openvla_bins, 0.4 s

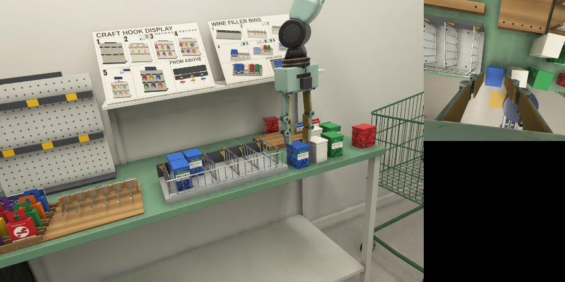R 305 -22 915, 13 94 32, 94 -22 27, 66. Base. Camera 425, -12 -94 -32

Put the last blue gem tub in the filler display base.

129 139 132 128 128 128 95 128 128 128
